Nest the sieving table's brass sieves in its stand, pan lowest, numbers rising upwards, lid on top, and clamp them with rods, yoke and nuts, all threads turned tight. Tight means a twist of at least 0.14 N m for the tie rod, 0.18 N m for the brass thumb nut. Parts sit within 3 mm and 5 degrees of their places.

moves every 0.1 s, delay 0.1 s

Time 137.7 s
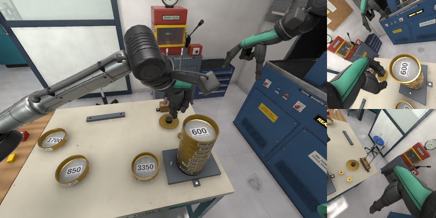C542 R569551361500600500434500575096t515488623i524605624m506606625r490540566l479539560e614551282 L511567323501600501444501417019t515470624i524436625m506436625r490461564l478460558e422549284

L446518495
L447522496500500501500r500499501
L449525496r500499501
L450526496e461504457
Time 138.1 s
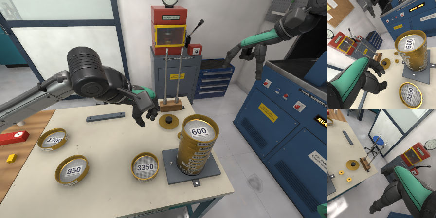C542 R569551361500600500434500576096t515488623i524605624m506606625r490540566l479539560e614551282 L486577321500600501444501417020t515471624i524436625m506436625r490460565l478461559e398556266

L450527496e464500454
L450527496e469498454
L450527496500500500500e473495454
L450527496
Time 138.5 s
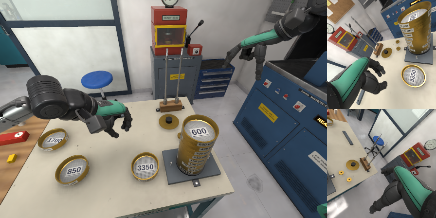C542 R569551361500600500434500576096t515488623i524605624m506606625r490540566l479539560e614551282 L464588319500600500444501417020t515471624i524436625m506436625r490460566l478461559e385555246

L450527496
L450527496
L450527496
L451526496
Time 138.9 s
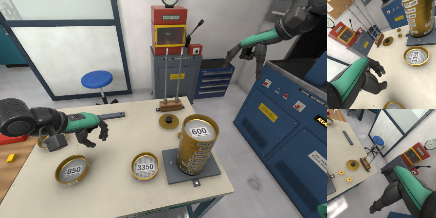C542 R569551361500600500434500576096t515488623i524605624m506606625r490540566l479539560e614551282 L446598317500600500443501418020t515471624i524436625m506436625r490460566l478461559e380551233

L457524497
L467521498
L481518499
L493514499
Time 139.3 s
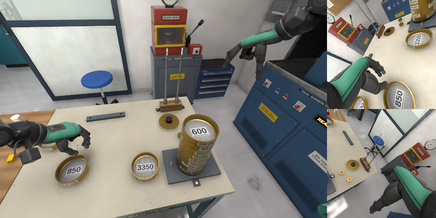C542 R569551361500600500434500576096t515488623i524605624m506606625r490540566l479539560e614551282 L429608315500600500443500418020t515471624i524436625m506436625r490460566l478461559e377547223

hold
L501502500
hold
hold
hold
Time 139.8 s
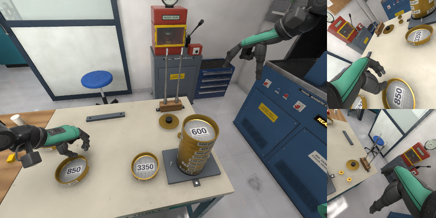C542 R569551361500600500434500576096t515488623i524605624m506606625r490540566l479539560e614551282 L429611315500600500443500418020t515471624i524436625m506436625r490460566l478461559e377547222

L500502499
L500506499
L501513499
L501518498
L500519498
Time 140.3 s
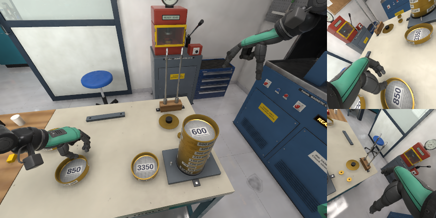C542 R569551361500600500434500576096t515488623i524605624m506606625r490540566l479539560e614551282 L429614315500600500443500418020t515471624i524436625m506436625r490460566l478461559e377548223

L500517499t500497500i500502500m500503500
L500514500t501497500i500501500m500501500
L500509500501499500500t501492498i500503499m500503499r500500499l501500499
L500504500t501500500i500501500m500501500r500500501l501500500
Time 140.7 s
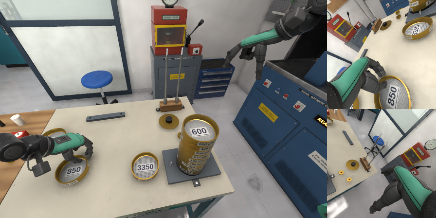C542 R569551361500600500434500576096t515488623i524605624m506606625r490540566l479539560e614551282 L429622315501600500443500418016t515468624i524437625m506437625r490460566l478461559e378551223

Lt500496499i500502500m500503499r500500499
Lt499502501i500500501m500501501r500500501l500500501
Lt499500500m500501500
Lt500495499i500503499m500503499r500500499l500500499
Lt500497501i500505500m500504500r499500500l500501500
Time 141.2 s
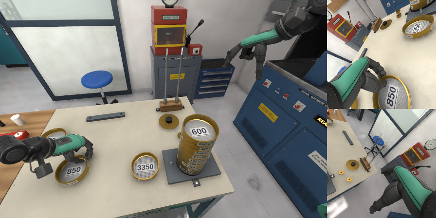C542 R569551361500600500434500576096t515488623i524605624m506606625r490540566l479539560e614551282 L429623315500600501444501417012t515466624i524438626m506440625r490460566l479461560e378551223

Lt500498501m500504501l500500501
Lt500498501i500504501m500504501r500500501l500500501
Lt500495500i500505500m500505500
Lt500495500i500506500m500505500
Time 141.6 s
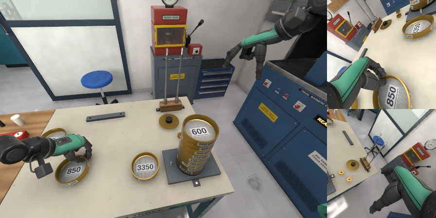C542 R569551361500600500434500576096t515488623i524605624m506606625r490540566l479539560e614551282 L429622315500600501444501417003t515462625i524444626m506445626r490460566l479461560e378551223

Lt500498499i500503499m500502499
Lt501492497i499504498m500504497r500500498l500500498
Lt502486494i498505497m499506496r500500497l501500497
Lt502484494i498506497r500500497
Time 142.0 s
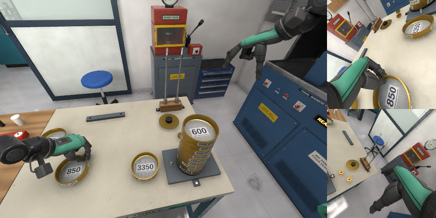C542 R569551361500600500434500576096t515488623i524605624m506606625r490540566l479539560e614551282 L429623315500600501444501417000t515460624i524447625m507447625r490460565l478461559e378551223

Li498507497m499507496r500500497l501499497
L500495500i498508497m500508496r500500497
L500488499t502485494r500500497l500500498
L500477499t502484494r500500497l500500498
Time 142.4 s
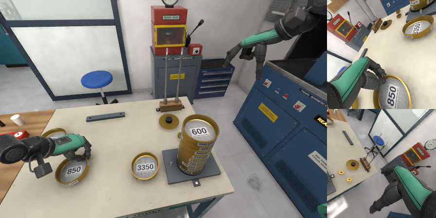C542 R569551361500600500434500576096t515488623i524605624m506606625r490540566l479539560e614551282 L429620314500600501444501417000t515459624i523447625m507447625r490460561l479460555e378550222

L503468500l500500498
L512459501i499508497r500499497l500499498
L522456501499501500500l500499498
L535461502e502501518
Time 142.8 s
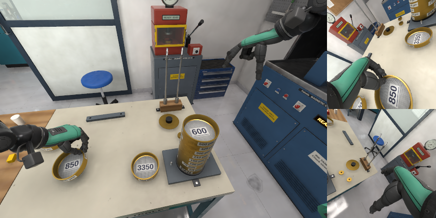C542 R569551361500600500434500576096t515488623i524605624m506606625r490540566l479539560e614551282 L432607315500600501444501417000t515460624i524447625m507448625r490459558l479460553e377547222

L545469504r500499499l500499499
L549474504
L549475504
L549474504t502483493r499499499
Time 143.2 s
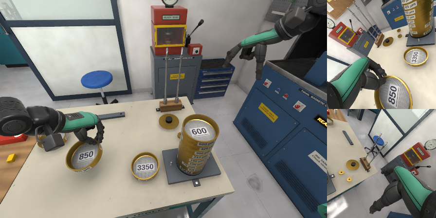C542 R569551361500600500434500576096t515488623i524605624m506606625r490540566l479539560e614551282 L450594316500600500444501417000t515460624i524448625m507447625r490458557l478459552e379550232

L550474504
L550474504
L550475504
L549475504e531499546
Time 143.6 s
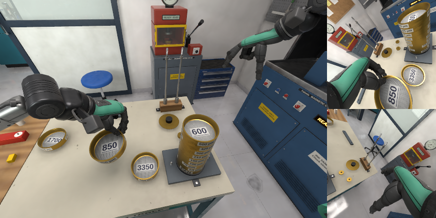C542 R569551361500600500434500576096t515488623i524605624m506606625r490540566l479539560e614551282 L472583319500600501444501417000t515460624i524448625m507447625r490458556l478458551e387555251

L549475504e534494545
L549474504e537492542
L550474503e541490539
L550474503e543487536
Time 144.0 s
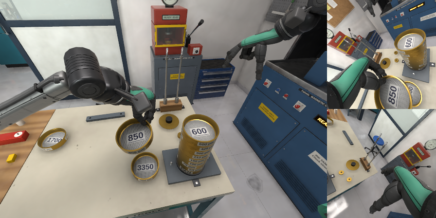C542 R569551361500600500434500576096t515488623i524605624m506606625r490540566l479539560e614551282 L492573321500600501444501417000t515460624i524448625m507447625r490458556l478458551e401554270

L549475503e544484532
L549475504
L549474504
L550477504
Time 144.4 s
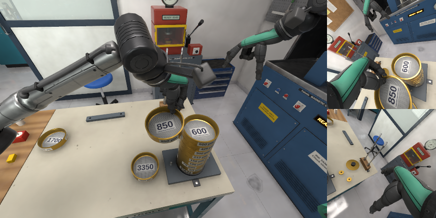C542 R569551361500600500434500576096t515488623i524605624m506606625r490540566l479539560e614551282 L514562323500600501444501417000t515460624i524448625m507447625r490458556l478458551e420548284

L549481504500500500500
L544488503
L536496503e529485505
L522503502500500499500e513487502
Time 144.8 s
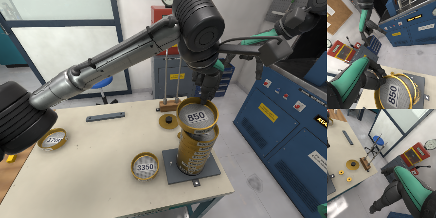C542 R569551361500600500434500576096t515488623i524605624m506606625r490540566l479539560e614551282 L533556325499600501444500417000t515460624i524448625m507447625r490458556l478458551e440540290

L509507501e501493500
L501506500t503482493i498507497r500499499l500500499e498498500
hold
hold
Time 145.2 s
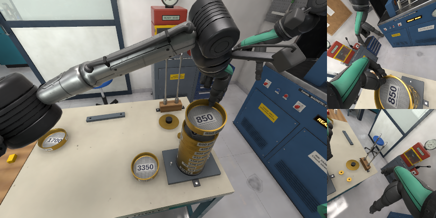C542 R569551362500600500434500576096t515488623i524605624m506606625r490540566l479539560e614551282 L537558325500600501444501417000t515460624i524448625m507447625r490457556l478458551e444537291

hold
hold
hold
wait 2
L499504501
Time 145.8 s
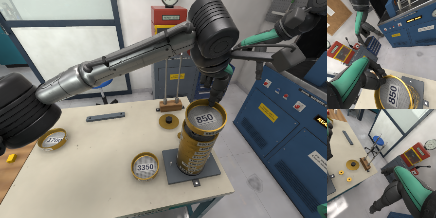C542 R569551361500600500434500576096t515488623i524605624m506606625r490540566l479539560e614551282 L537558325500600501444501417000t515460624i524448625m507447625r490457555l478458551e443537291

L499509501
L499511501
L499510501
L499510501
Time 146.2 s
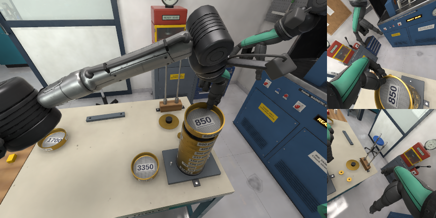C542 R569551361500600500434500576096t515488623i524605624m506606625r490540566l479539560e614551282 L537562326500600501444501417000t515460624i524448625m507447625r490457555l478458551e442539291

L499510500
L499509498
L498509497
L499507498
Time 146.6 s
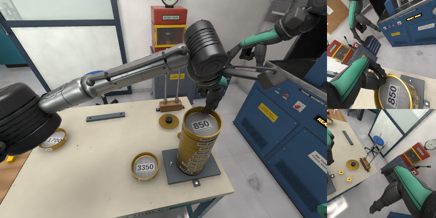C542 R569551361500600500434500576096t515488623i524605624m506606625r490540566l479539560e614551282 L536567325500600501444501417000t515459624i524447625m507447625r490457555l478458551e441542290

L499506500
L501505502
L503505503
L503503502
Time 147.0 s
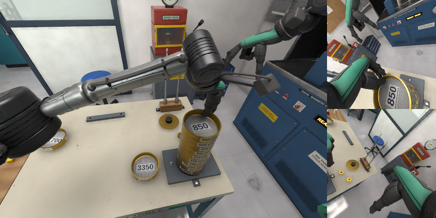C542 R569551361500600500434500576096t515488623i524605624m506606625r490540566l479539560e614551282 L537569326500600500444501417000t515459624i524447625m507447625r490457555l478458551e441543290

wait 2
Lt502491497i499503499m499504499
L500499500t500501500i500501500m500501500
Li500499500m500499500
L500499500t500501500i500498500m500498500
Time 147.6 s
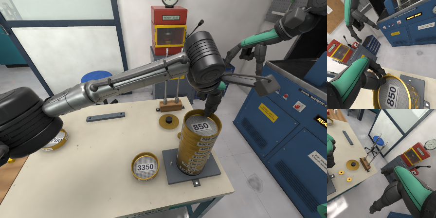C542 R569551361500600500434500576096t515488623i524605624m506606625r490540566l479539560e614551282 L537569326500600501444501417000t515460624i524447625m507447625r490457555l478458551e442543290

L500495500t500501500i500497500m500497500
L499489500t500502500i500497500m500497500
L494481501t500509500i500492500m500491500r500502504l501501503
L486477502t500508500i500492500r500501503l500501503
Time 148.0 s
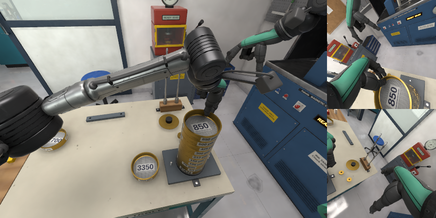C542 R569551361500600500434500576096t515488623i524605624m506606625r490540566l479539560e614551282 L537567326500600501444501417004t515463624i524444625m507444625r490457555l478458551e442542290

L470485504m500494500r500502506l501502506
L456496506r500500504l500501503e462502493
L447507508r500500503e454507488
L446512509r500500502l500500502
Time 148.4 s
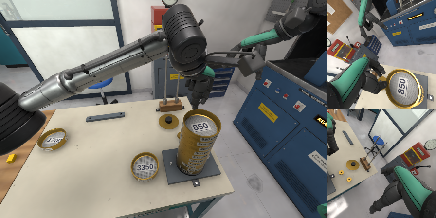C542 R569551361500600500434500576096t515488623i524605624m506606625r490540566l479539560e614551282 L525561328500600501444501417019t515470624i524436625m507436625r490459562l478461556e432540289

L447516509r500500502
L447519508r500500502
L447519508r500500502l501500502
L447518508
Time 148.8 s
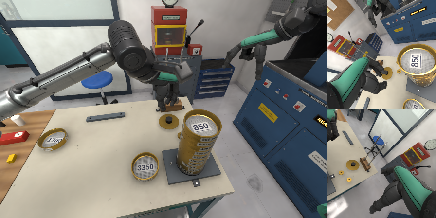C542 R569551362500600500434500576096t515488623i524605624m506606625r490540566l479539560e614551282 L503568331501600500444501417020t515470624i524436625m507436625r490459564l478461558e413546281

L447519508r500501501e465507471
L447519509r500501501e467504470
L448518509
L448518508
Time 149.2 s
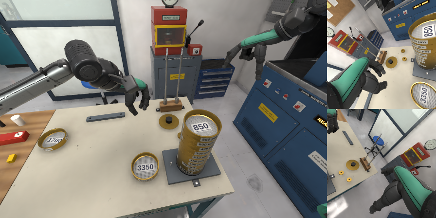C542 R569551361500600500434500576096t515488623i524605624m506606625r490540566l479539560e614551282 L477577335500600500444500417020t515471624i524436625m507436625r490460566l479461559e396550265

L447518508501500500500
L447519509
L447519509
L447519508
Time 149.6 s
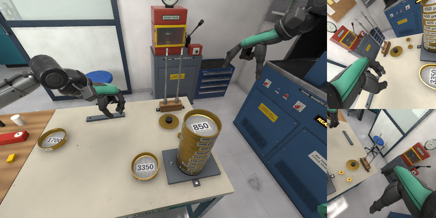C542 R569551361500600500434500576096t515488623i524605624m506606625r490540566l479539560e614551282 L455585338501600501443501418020t515471624i524436625m507436625r490460566l479461559e387552253

L447518508
L447518509e491497483
L447518509e493497486
L447518508e495499489
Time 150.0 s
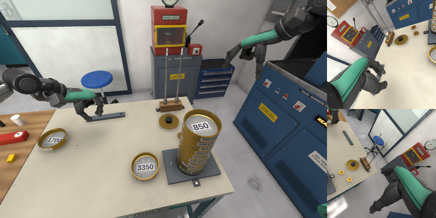C542 R569551361500600500434500576096t515488623i524605624m506606625r490540566l479539560e614551282 L435592341501600500443501418020t515471624i524436625m507436625r490460566l479461559e384551247

L447519508500499501500
L448519509
L448519509
L449519508
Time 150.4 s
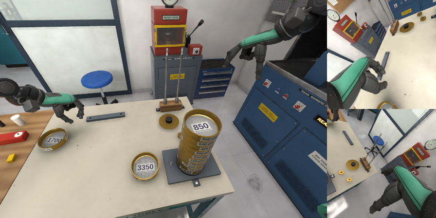C542 R569551361500600500434500576096t515488623i524605624m506606625r490540566l479539560e614551282 L410601345500600500444500417020t515471624i524436625m507436625r490460566l479461559e383553244

L456517507501500500500
L466516505
L481514502
L493511501
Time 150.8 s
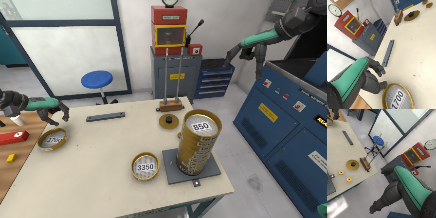C542 R569551361500600500434500576096t515488623i524605624m506606625r490540566l479539560e614551282 L394608347501600500444501417020t515471624i524436625m507436625r490460566l479461559e385555246

L498507500
hold
L501500500
hold
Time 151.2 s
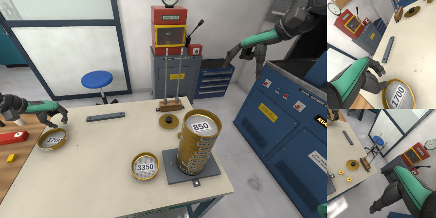C542 R569551361500600500434500576096t515488623i524605624m506606625r490540566l479539560e614551282 L392611347501600501444501417020t515471624i524436625m507436625r490460566l479461559e385556246

hold
hold
L500502500
L500507499
L499514498
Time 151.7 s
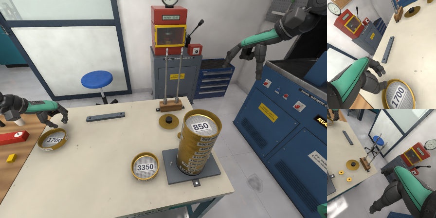C542 R569551361500600500434500576096t515488623i524605624m506606625r490540566l479539560e614551282 L392612347500600501444501417020t515471624i524436625m507436625r490460566l479461559e386556247

L499518498
L499519499
L499518499t500497500i500503500m499503500
L500514499t500496499i500502499m499502499e501501502
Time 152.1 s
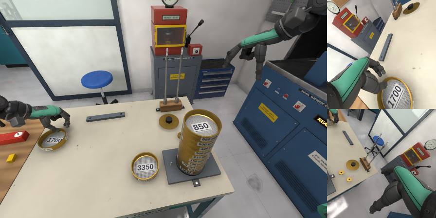C542 R569551361500600500434500576096t515488623i524605624m506606625r490540566l479539560e614551282 L392618347501600501444501417020t515471624i524436625m507436625r490460566l479461559e387558247

L500509500t501491498i499504499m500504499r500500498l500500498e501500502
Lt500499500i499500500m501500500r500499500l500501500
L500501500t501495499i500503500m500502500r500500499l500500499
Lt501490497i500505499m499505498r500500497l501499498
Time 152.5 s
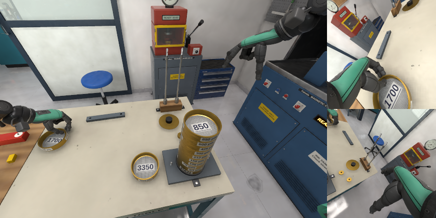C542 R569551361500600500434500576096t515488623i524605624m506606625r490540566l479539560e614551282 L392623347501600501444501417010t515464623i523439625m507439624r490460565l478461559e387559247

Lt500499501i501503501m500504501r500500501l500500501
Lt499504502i500502501
Lt499508502i500503501m500497501
Li500506500
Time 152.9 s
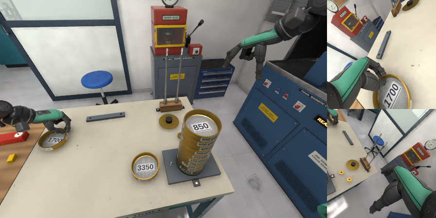C542 R569551361500600500434500576096t515488623i524605624m506606625r490540566l479539560e614551282 L392623347500600501444501417005t515462624i524443626m506443625r490460566l478461559e387559247

Li500506500
Lt500494499i499502499m500503500
Lt501487496i499503497m500507498r500500497l501499498
Lt502482494i498505496m500509496l501499497
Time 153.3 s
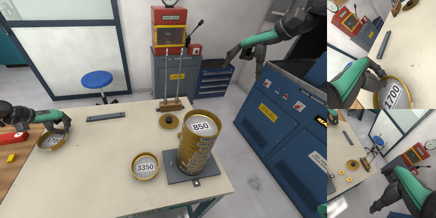C542 R569551361500600500434500576096t515488623i524605624m506606625r490540566l479539560e614551282 L392623347500600501444501417007t515466624i524448626m506440625r490460566l478461560e387559247

Li498507497m500507497r500500497
Lt501488496i498508497r500500497l501500498
Lt501489496r500500497l501500498
Li499508497r500500497l500500498
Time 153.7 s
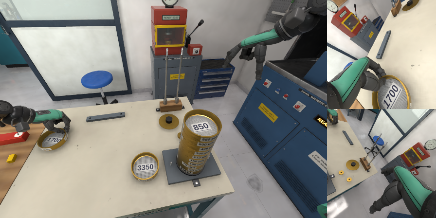C542 R569551361500600500434500576096t515488623i524605624m506606625r490540566l479539560e614551282 L392623347500600501444501417000t515460623i523447625m506446624r490460562l479460556e387559247

Lt501488496m499505498r500500497l500500498
hold
Li498508497r500499497l500499498
L500497500
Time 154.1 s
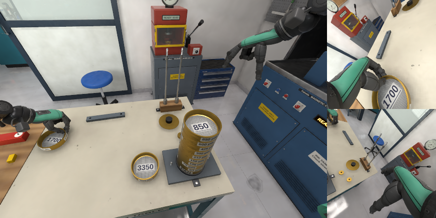C542 R569551361500600500434500576096t515488623i524605624m506606625r490540566l479539560e614551282 L392623347500600501444501417000t515460623i524448625m506446624r490460559l479460554e387559247

L500492500
L501482499t502487495m500506497r500499499l500499498
L501471499
L507463498
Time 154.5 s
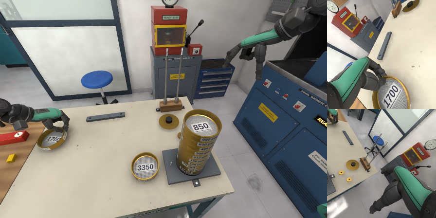C542 R569551361500600500434500576096t515488623i524605624m506606625r490540566l479539560e614551282 L392619347500600501444501417000t515460623i524448625m506446624r490459557l478459552e386558247

L518458497t502486495i498508497r499499499
L531460494
L543467493
L549475492
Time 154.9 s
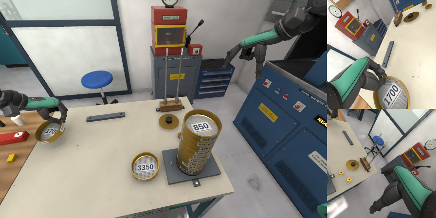C542 R569551361500600500434500576096t515488623i524605624m506606625r490540566l479539560e614551282 L399603346500600501444501417000t515461624i523449625m506446624r490458556l478458551e383553243

L551478492e498492501
L552478491
L552478491
L552478491499501500500
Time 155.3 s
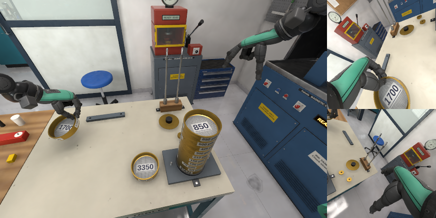C542 R569551361500600500434500576096t515488623i524605624m506606625r490540566l479539560e614551282 L420593343500600501444501417000t515461624i523449625m506446624r490458556l478458551e382550243

L551478492
L551478492
L551478492
L551478491499500499500
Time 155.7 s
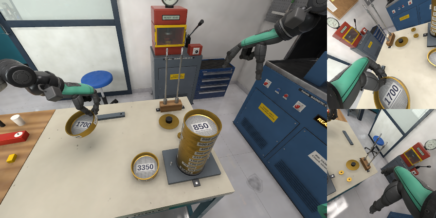C542 R569551361500600500434500576096t515488623i524605624m506606625r490540566l479539560e614551282 L442584339500600501443500418000t515461624i523449625m506446624r490458556l478458551e385550249

L551478491e515496526
L552478491e517493528
L552478492
L551478492
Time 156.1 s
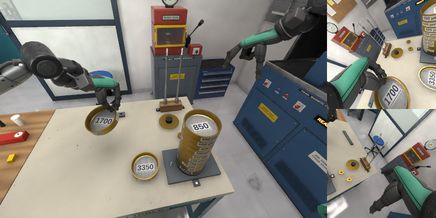C542 R569551361500600500434500576096t515488623i524605624m506606625r490540566l479539560e614551282 L464575336500600500444501417000t515461624i523449625m506446624r490458556l478458551e391548260

L551478491
L551478491
L551478492
L551478492
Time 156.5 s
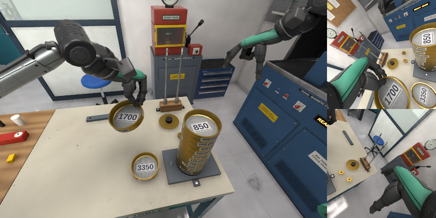C542 R569551361500600500434500576096t515488623i524605624m506606625r490540566l479539560e614551282 L488565333500600501444501417000t515461624i523449625m506446624r490458556l478458551e406544276

L551478491e538482526
L551478491t503484494i498507497r500499500e539480523
L551478491
L551481491
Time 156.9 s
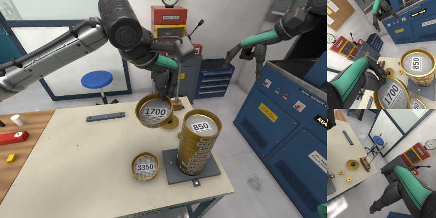C542 R569551361500600500434500576096t515488623i524605624m506606625r490540566l479539560e614551282 L507557330500600501444501417000t515461624i523449625m506446624r490457556l478458551e418538284

L552485491
L549490492
L543495493500500500500
L530501495
